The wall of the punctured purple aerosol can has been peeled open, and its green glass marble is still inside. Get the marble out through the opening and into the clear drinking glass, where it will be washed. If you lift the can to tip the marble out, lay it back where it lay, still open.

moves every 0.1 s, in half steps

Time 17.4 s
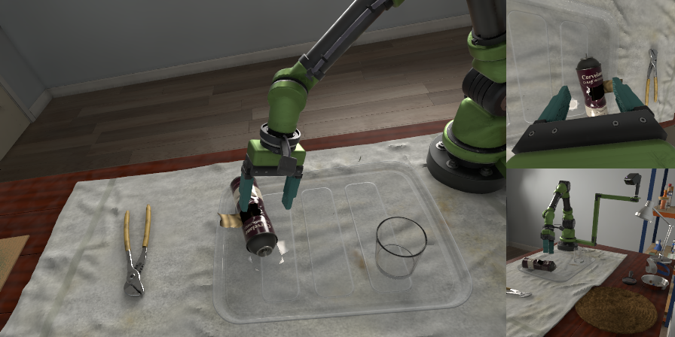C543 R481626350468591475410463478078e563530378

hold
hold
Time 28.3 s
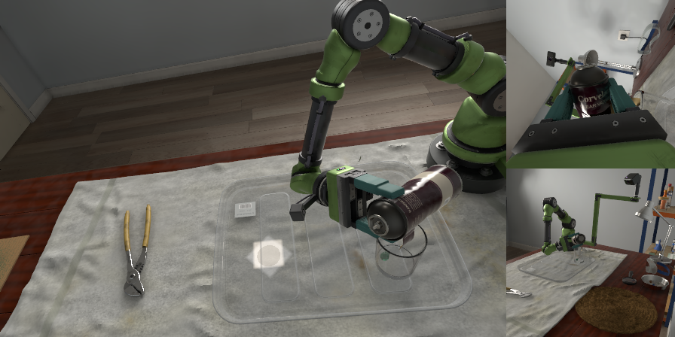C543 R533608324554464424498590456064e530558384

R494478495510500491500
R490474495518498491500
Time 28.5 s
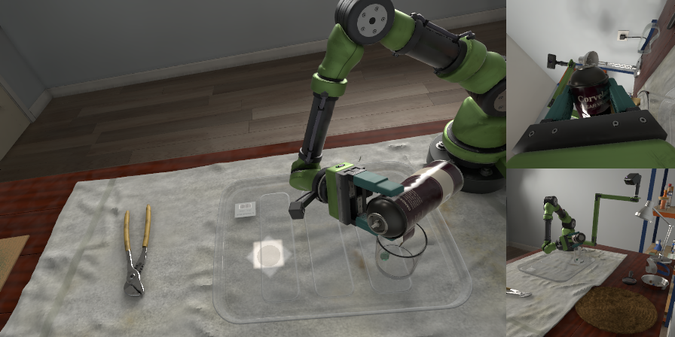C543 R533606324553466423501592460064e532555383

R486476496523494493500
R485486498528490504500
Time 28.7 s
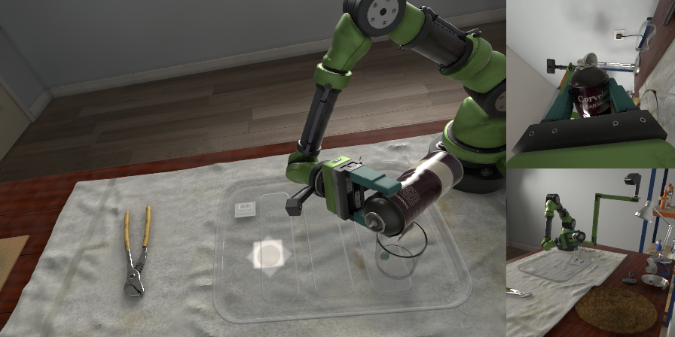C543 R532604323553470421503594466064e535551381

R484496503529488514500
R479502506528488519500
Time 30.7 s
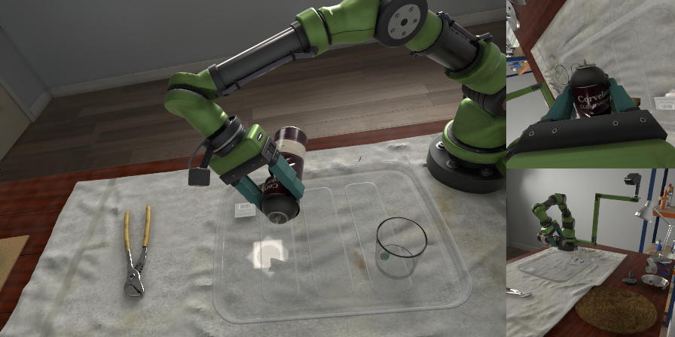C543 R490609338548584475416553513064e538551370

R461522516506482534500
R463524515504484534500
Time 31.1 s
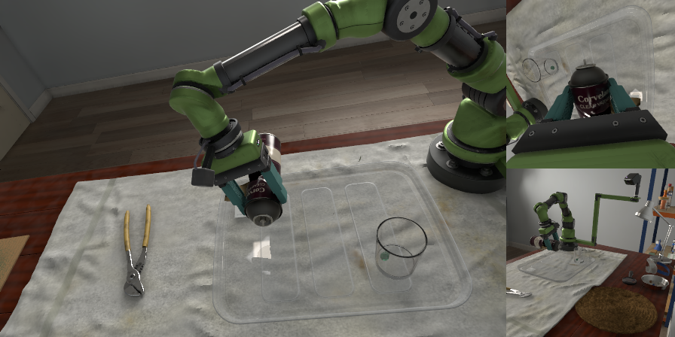C543 R482614342529594482404529502064e540548369

R472530512500482535500
R476536511497484534500
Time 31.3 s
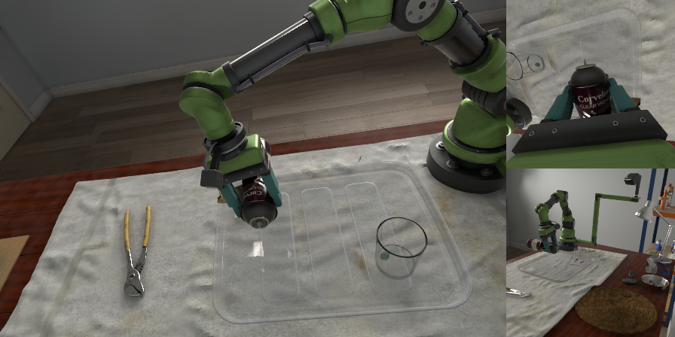C543 R479618343517597483402517495064e543545370

R480538510497484534500
R484542509497482534500
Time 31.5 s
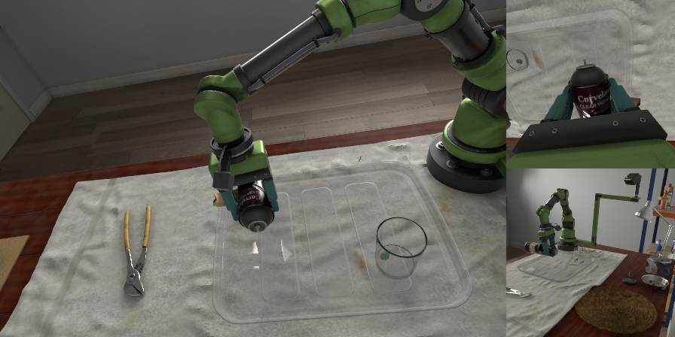C543 R477621344509598483401507491064e546542371

R489548505497482532500
R495566504495486526500
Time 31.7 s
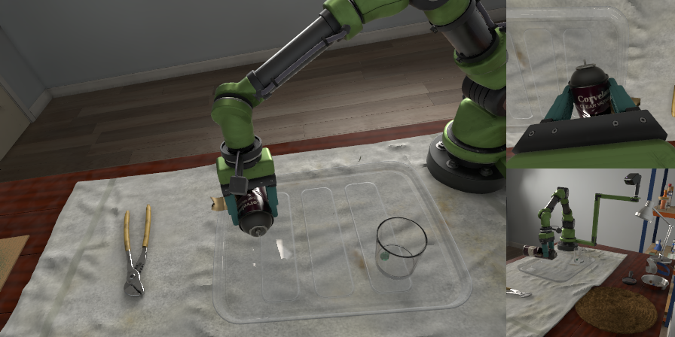C543 R476627345495598482402492482064e548540372

R497580503495490520500
R499572502497494511500
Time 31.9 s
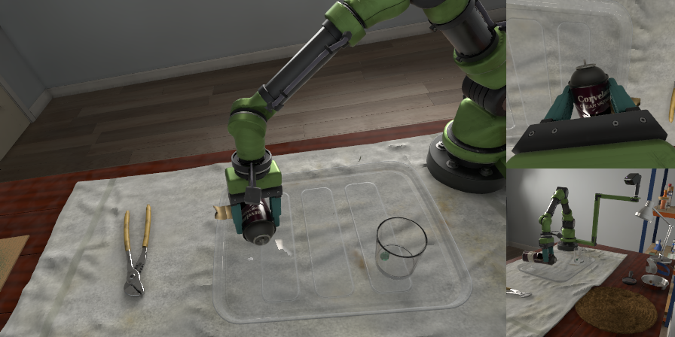C543 R475634345490597480403485479064e547541373

R500550500
R499528502501500502500
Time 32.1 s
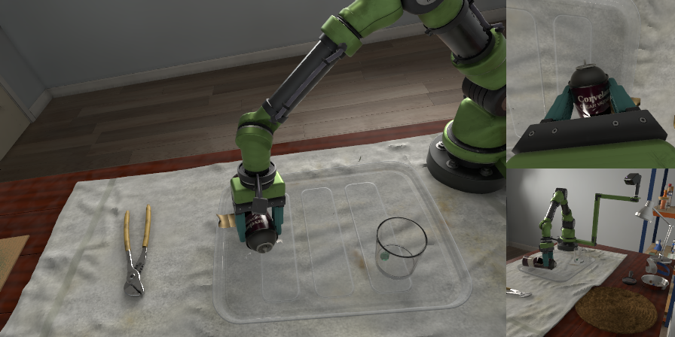C543 R475642345487597478404482477064e545542373

R499516502
R500506500
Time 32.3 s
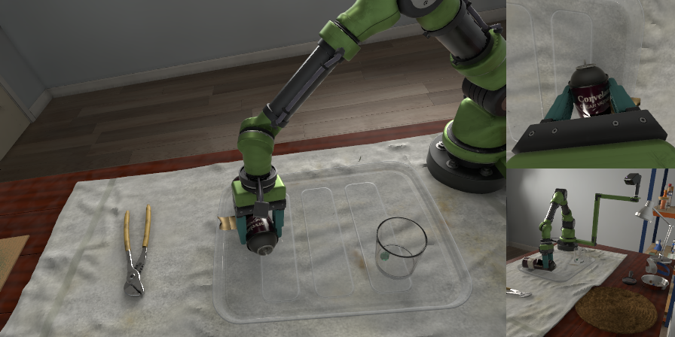C543 R475644345486597479404482477064e544543373

R499502498500500500510
R500500500500500500503
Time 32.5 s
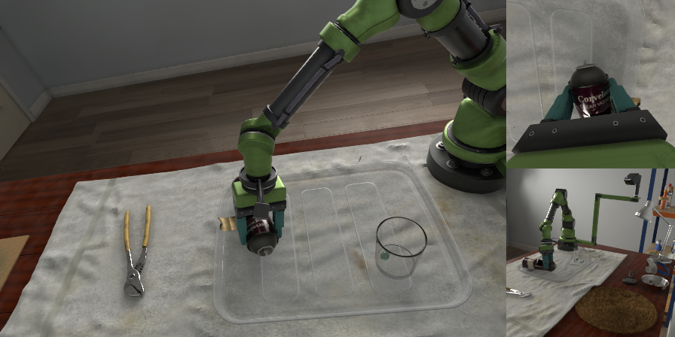C543 R475645345486597479404482477064e544543372

hold
hold
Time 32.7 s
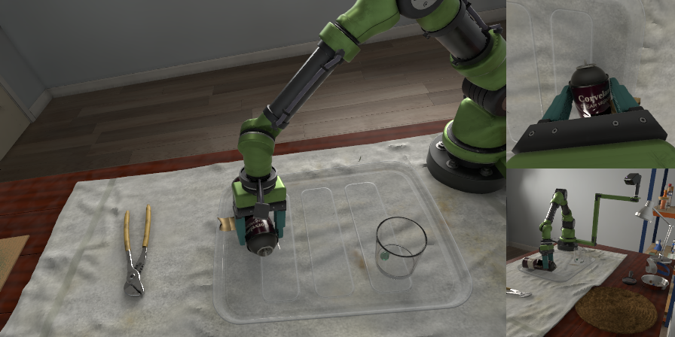C543 R475645345486597479404482477074e544543372

hold
hold
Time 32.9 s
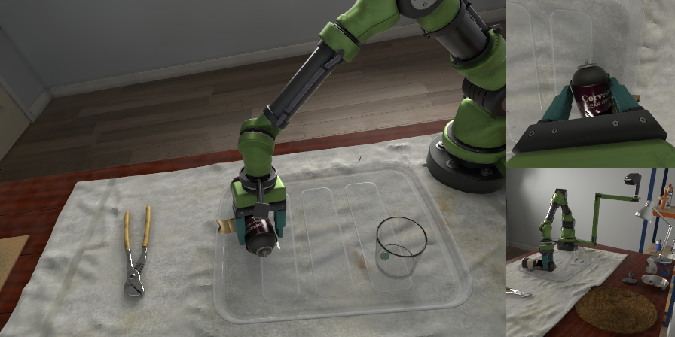C543 R475645345486597479404482477067e544543373

hold
hold
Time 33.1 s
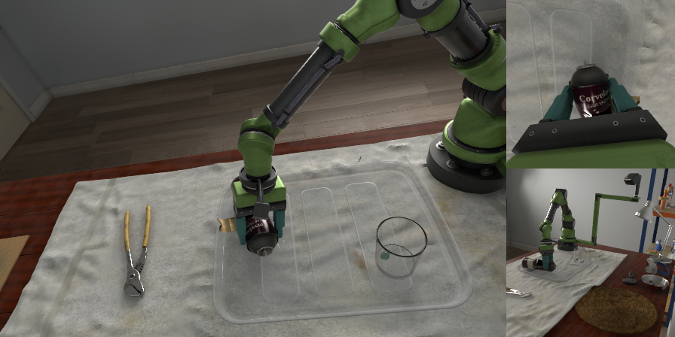C543 R475645345486597479404482477067e544543373

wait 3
R500500500500500500506
hold
hold
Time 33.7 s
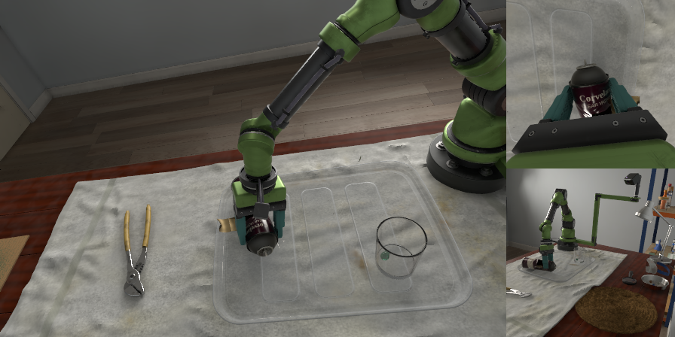C543 R475645345486597479404482477067e544543373

hold
hold
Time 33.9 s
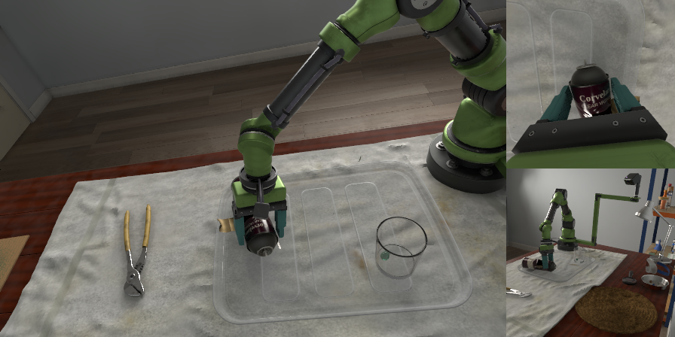C543 R475645345486597479404482477073e544543373

hold
R500494500500500500503
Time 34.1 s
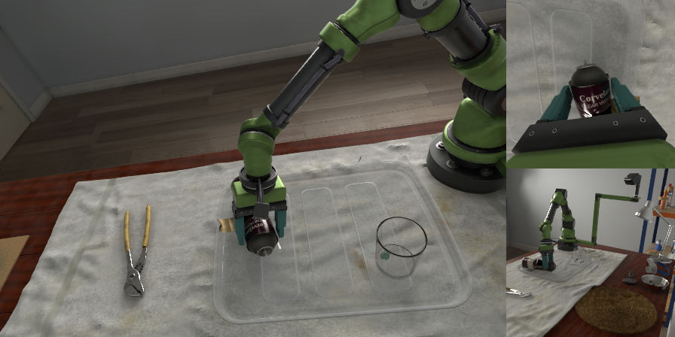C543 R475645345486597479404482477073e544543373

R503482503
R504464507500500500510
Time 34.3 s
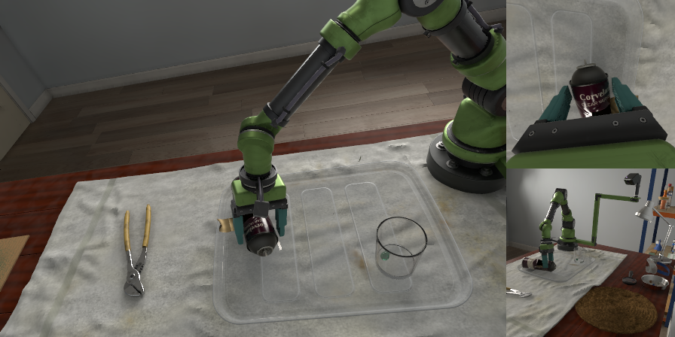C543 R476643346486597479404481477076e545542373

R508444512
R511426518499500504508
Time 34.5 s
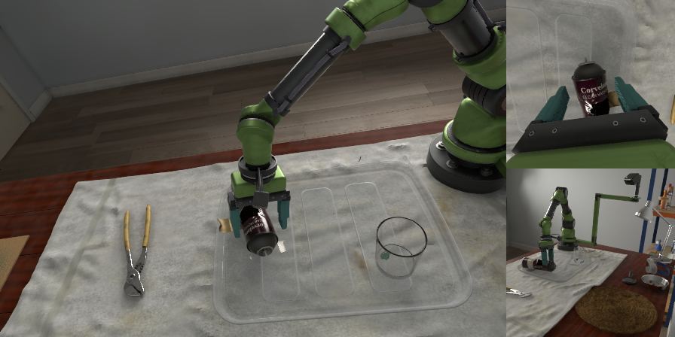C543 R476637347486597479404481477086e548539374

R516418520497500511500
R523422520496500516500
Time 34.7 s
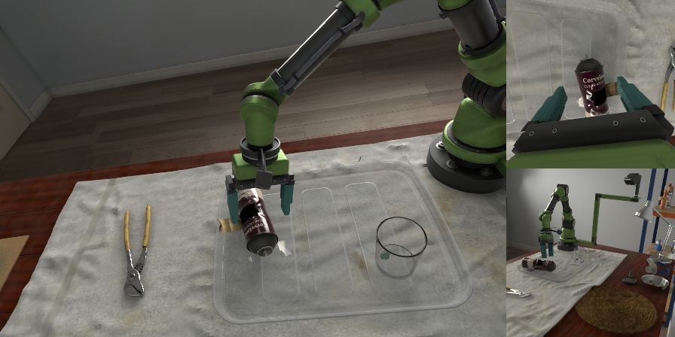C543 R478628349482596478405477478094e555535376

R526434519495500518500
R524452518493500519500
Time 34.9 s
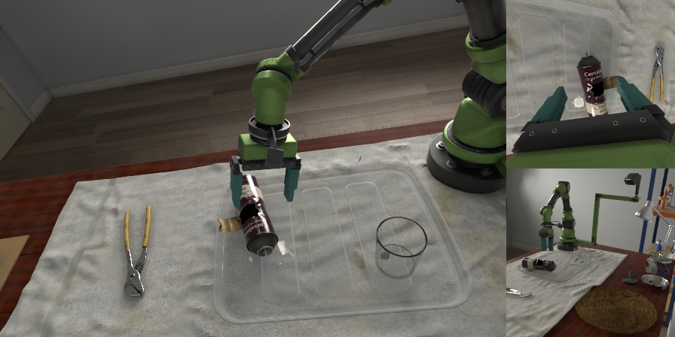C543 R481620351475594476407470478094e563530378

R518470513494500516500
R512486507496500509500
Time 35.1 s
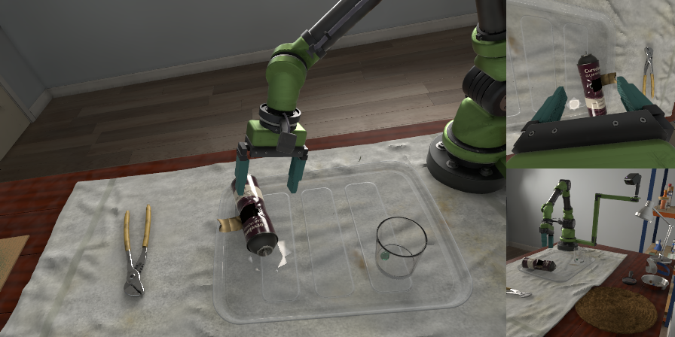C543 R483617353470592474409465479094e569527380

R507496502
R502500499
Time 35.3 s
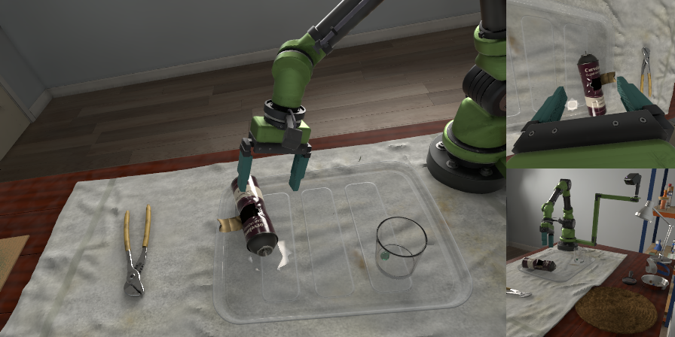C543 R484616353468591473410462479094e570527381

hold
hold
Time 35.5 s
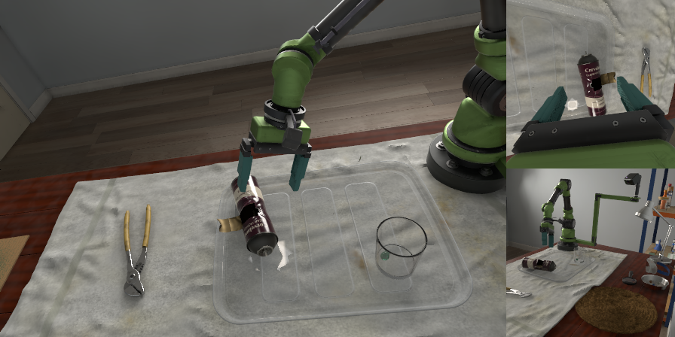C543 R484616353468591473410462479094e570527381

R500500500
hold
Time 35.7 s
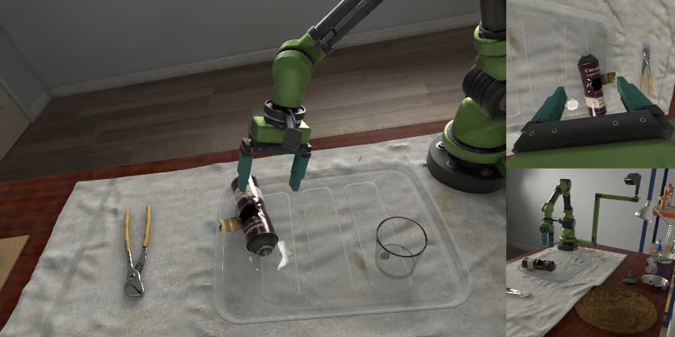C543 R484616353468591473410462479094e570527381

hold
hold
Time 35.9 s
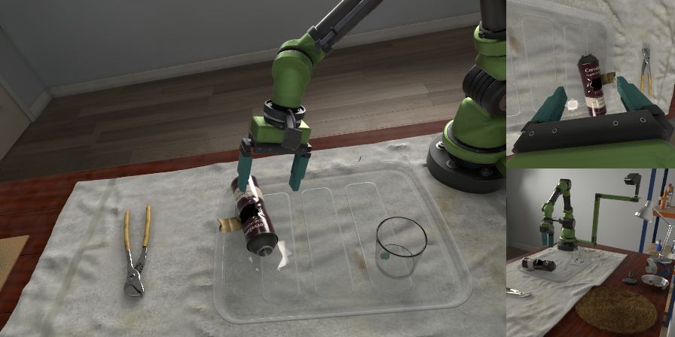C543 R484616353468591473410462479094e570527381

hold
hold
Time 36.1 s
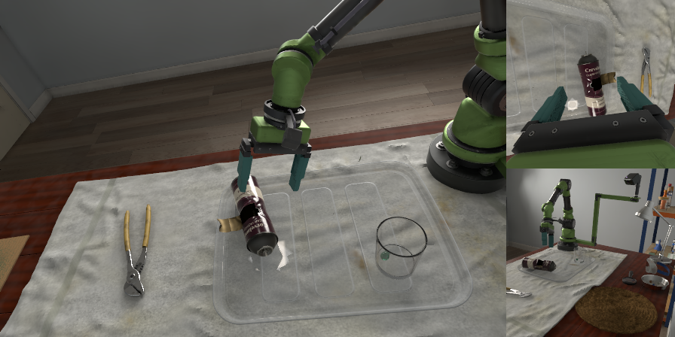C543 R484616353468591473410462479094e570527381

done
